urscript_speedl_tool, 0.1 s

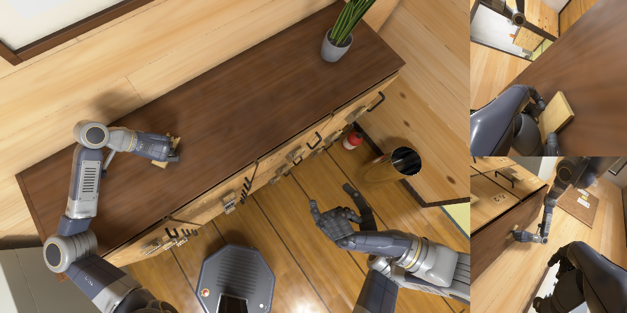R 194 497 64, -39 19 90, -90 11 -41, 39, tips 15 10 125, 15 83 125, 6 44 75, -10 41 66, -21 39 60. L -211 761 250, 16 91 38, -93 0 38, 25, tips 17 -19 106, 17 -75 107, 6 -45 64, -10 -42 56, -22 -41 52. Camera 2035, 1 96 29, 100 -1 0

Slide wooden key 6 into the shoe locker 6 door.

speedl(in_tool([0.026, 0.088, 0.079, 0.11, -0.03, -0.09]), a=5) # right
rq_move(152) # right
set_thumb([0.000, 0.000, 0.000]) # right
set_index([0.000, 0.000, 0.000]) # right
set_middle([0.000, 0.000, 0.000]) # right
set_ring([0.000, 0.000, 0.000]) # right
set_little([0.000, 0.000, 0.000]) # right
speedl(in_tool([-0.021, -0.002, -0.045, 0.00, 0.00, 0.00]), a=5) # left
rq_move(228) # left
set_thumb([0.000, 0.000, 0.000]) # left
set_index([0.000, 0.000, 0.000]) # left
set_middle([0.000, 0.000, 0.000]) # left
set_ring([0.000, 0.000, 0.000]) # left
set_little([0.000, 0.000, 0.000]) # left
